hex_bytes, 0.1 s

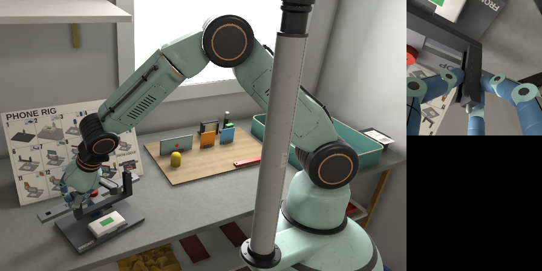R -292 613 707, -36 92 17, -68 -14 -72, 15, tips 0 -20 148, 7 10 147, -10 9 148. Base. Camera 772, 4 48 88, 100 -8 0

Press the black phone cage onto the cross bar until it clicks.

800800800800800800EC680081A7E8800800800800800800800800800
